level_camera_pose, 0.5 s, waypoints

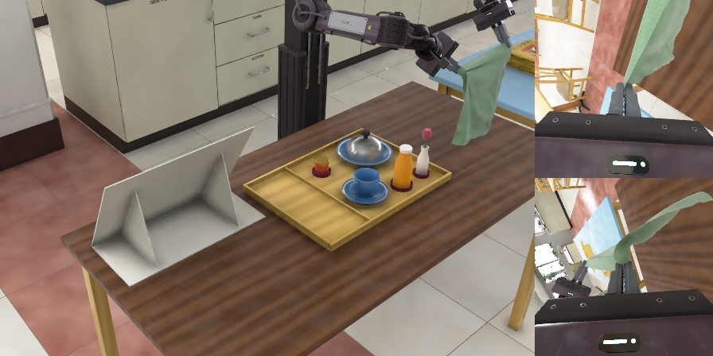R 530 763 1690, 72 60 35, -58 80 -17, 2. L 727 763 1861, 40 76 -51, -66 63 42, 2. Base. Camera 1062, 0 56 83, 100 1 0
R633691672572560535442580483002 L682691715540576449434563542002 B500500500

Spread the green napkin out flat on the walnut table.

R617709690569560539444579477000 L667710734541577451439563548000
